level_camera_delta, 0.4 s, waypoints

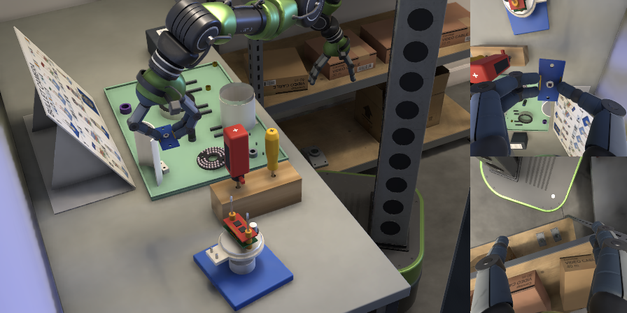R 276 1246 1926, -9 99 -14, -97 -12 -20, 126, tips 0 -75 146, 12 74 147, -12 74 147. L -163 777 1018, 0 100 0, -95 0 -33, 24, tips 0 20 129, 12 -20 131, -12 -20 131. Base. Camera 1902, -3 63 77, 100 4 0

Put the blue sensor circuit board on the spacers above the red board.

R500500498500500500500i500500500m500500500 L500502498500501499485t500497499i500503499m500503499 B510526599
